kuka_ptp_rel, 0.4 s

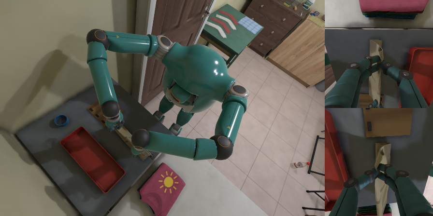R joints 117 63 -102 101 108 -71 -117, 486 -180 103, -7 1 -100, -99 12 7, 0, tips 0 -8 146, 12 3 148, -12 3 147. L joints 115 33 -87 77 -75 83 57, 515 0 120, -7 2 -100, 99 -15 -7, 0, tips 0 7 145, 12 -5 147, -12 -5 147. Torso joints 436. Base. Camera 692 68 924, -49 -13 -86, -56 81 20

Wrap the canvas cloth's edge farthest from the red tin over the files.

R: PTP_REL {A1 -5.97, A2 -5.25, A3 0.70, A4 -11.11, A5 0.26, A6 0.71, A7 -6.75}
R: GRIP(0.4)
L: PTP_REL {A1 -4.41, A2 -8.59, A3 -1.25, A4 -17.89, A5 -0.91, A6 -0.34, A7 -9.96}
